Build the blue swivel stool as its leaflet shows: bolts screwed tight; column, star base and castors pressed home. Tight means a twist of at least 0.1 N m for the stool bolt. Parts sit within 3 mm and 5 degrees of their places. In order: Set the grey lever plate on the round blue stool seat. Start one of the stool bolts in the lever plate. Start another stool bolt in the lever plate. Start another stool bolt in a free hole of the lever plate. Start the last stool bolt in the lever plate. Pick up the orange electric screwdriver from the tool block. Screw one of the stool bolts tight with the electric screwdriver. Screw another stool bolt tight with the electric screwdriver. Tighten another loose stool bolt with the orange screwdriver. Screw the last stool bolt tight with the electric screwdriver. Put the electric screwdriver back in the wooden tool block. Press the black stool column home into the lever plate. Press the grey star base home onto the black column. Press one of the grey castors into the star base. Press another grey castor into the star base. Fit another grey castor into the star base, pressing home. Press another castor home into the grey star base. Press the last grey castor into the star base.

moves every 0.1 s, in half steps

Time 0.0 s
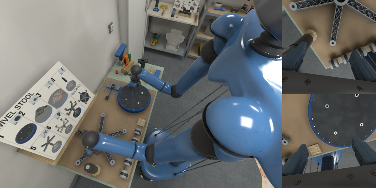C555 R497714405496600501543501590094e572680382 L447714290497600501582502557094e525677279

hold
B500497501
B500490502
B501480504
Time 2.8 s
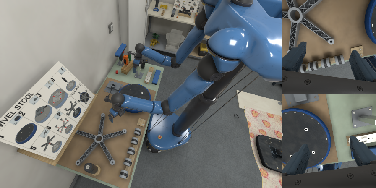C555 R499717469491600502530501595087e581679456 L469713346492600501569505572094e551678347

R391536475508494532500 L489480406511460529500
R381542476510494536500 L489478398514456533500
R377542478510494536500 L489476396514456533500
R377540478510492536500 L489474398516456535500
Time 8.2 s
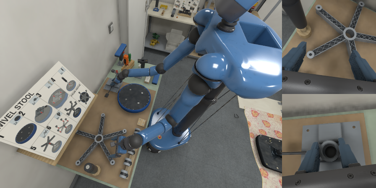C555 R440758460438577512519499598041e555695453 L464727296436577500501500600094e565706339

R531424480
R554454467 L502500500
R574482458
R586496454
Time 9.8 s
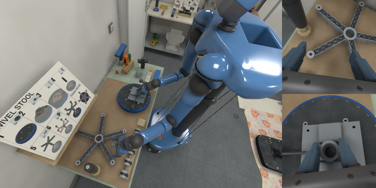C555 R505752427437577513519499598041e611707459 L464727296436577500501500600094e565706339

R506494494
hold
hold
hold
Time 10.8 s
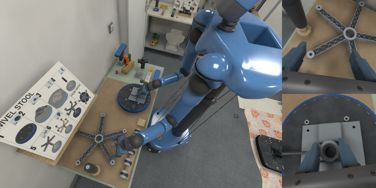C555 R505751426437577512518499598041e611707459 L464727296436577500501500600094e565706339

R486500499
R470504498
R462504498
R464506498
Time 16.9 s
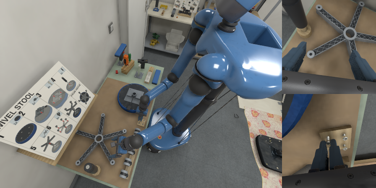C555 R513770366490594467596500472009e579703435 L464727296436577501501500600094e565706339

R481442525502522498500
R464436548502538496500
R449434569502546496500
R442438581502548496500
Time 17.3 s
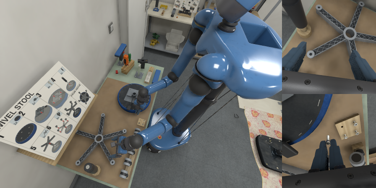C555 R504756378484595472584498446009e580704438 L464727296436576501501500600094e565706339

R436444587502548496500
R433452592504548498500
R431470594504548502500
R429488596502550504500
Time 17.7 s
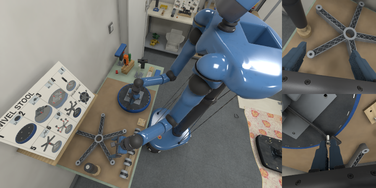C555 R489748398476595480559498420009e576703441 L464727296436576501501500600094e565706339

R431504592500548504500
R436518583500544506500
R455528558500534506500
R476530531500524504500
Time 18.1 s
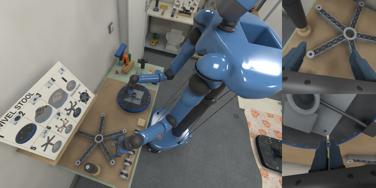C555 R478752413469594488533499406009e572702444 L464727296436577500501500600094e565706339

R491526510500512502500
R498520502
R500512500
hold
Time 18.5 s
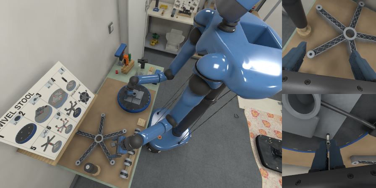C555 R477756414468594489530500405009e572702444 L464727296436576501501500600094e565706339

hold
hold
R500504498502500500500
R500510498
R500512498
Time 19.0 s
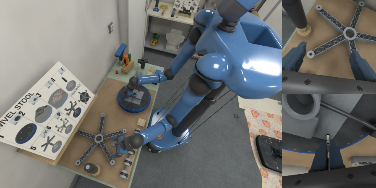C555 R477757414468594490530500405009e572702444 L464727296436576501501500600094e565706339

R500512500
R502514500
R502516500
R500510500
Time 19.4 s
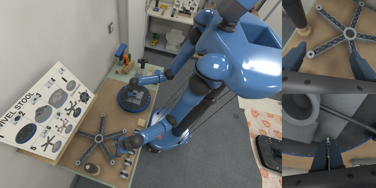C555 R477760414467594490530500405009e572702444 L464727296436577500501500600094e565706339

hold
hold
R500500500500500500512
hold
hold
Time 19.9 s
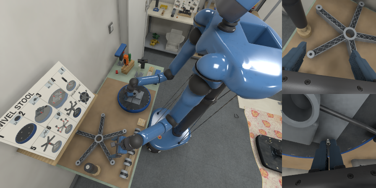C555 R477761414468594490530500405009e572702444 L464727296436576501501500600094e565706339

hold
hold
hold
R502496500
R502478500
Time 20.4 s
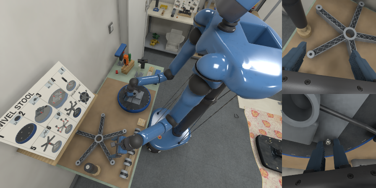C555 R477761414468594490530500405021e572702444 L464727296436577501501500600094e565706339

R506458494502496500500
R525454471502476498500
R547462446502458496500
R564476427504450496500
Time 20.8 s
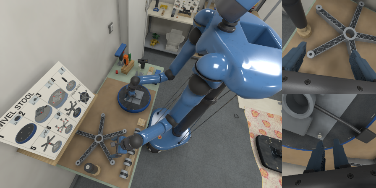C555 R482752408471595486546501411021e574703443 L464727296436577500501500600094e565706339

R574492416504448496500
R576504412502448496500
R576514412500450498500
R576524414498452498500
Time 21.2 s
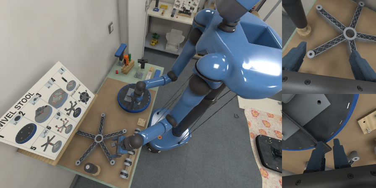C555 R499752389480596478576502435021e580704441 L464727296436577500501500600094e565706339

R576528416498450498500
R576532416496450500500
R572536418494450500500
R561540431494454500500
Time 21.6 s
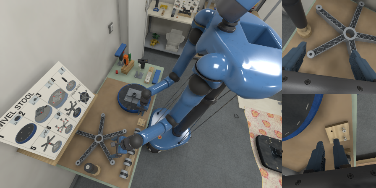C555 R515759370490595471595500468021e583705438 L464727296436577500501500600094e565706339

R545540448494460500500
R527536471496476500500
R509530490498490500500
R502516498
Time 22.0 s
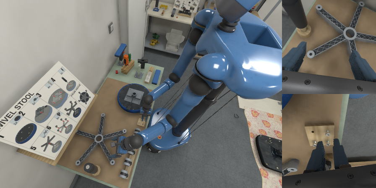C555 R522767363496594467599500488021e583704436 L464727296436577501501500600094e565706339

R500504502
hold
hold
R500512500498500500500
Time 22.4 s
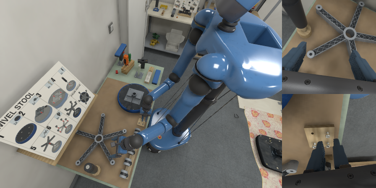C555 R522768363496594466599500488021e583704436 L464727296436576501501500600094e565706339

R500522500
R500524502
R498518500
R500512500
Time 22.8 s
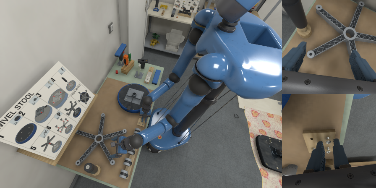C555 R522773363496594466599500488021e583704436 L464727296436577500501500600094e565706339

hold
hold
R500498500500500500479
hold
R500500500
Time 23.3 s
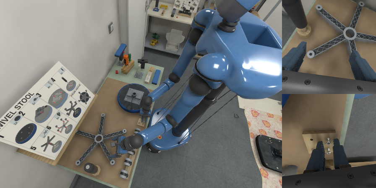C555 R522773363496594466599500488020e582704436 L464727296436576501501500600094e565706339

hold
hold
hold
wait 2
R500480502
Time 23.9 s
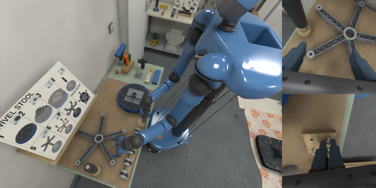C555 R522773363496594466599500488009e582704436 L464727296436576501501500600094e565706339

R498460506500504500500
R489448527502524498500
R481444551502544496500
R472442574502556496500
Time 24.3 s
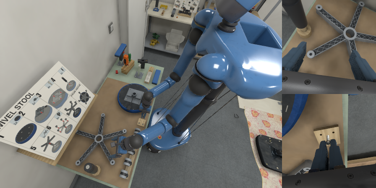C555 R519761371490594468594499466009e585705440 L464727296436576501501500600094e565706339

R466446590502560498500
R463454600502562500500
R461464604502562502500
R463478600500560502500
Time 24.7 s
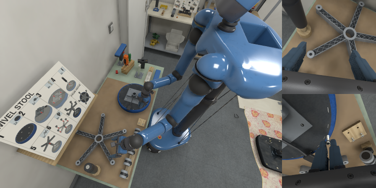C555 R510752393477594476569499427009e591707447 L464727296436576501501500600094e565706339

R468492590500556504500
R477506561502542504500
R488518533500526504500
R495522512500512502500
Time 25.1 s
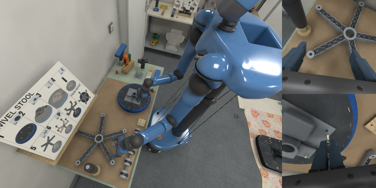C555 R506754404469594484546500411009e595707450 L464727296436576501501500600094e565706339

R498520504
R500512500
hold
hold
hold
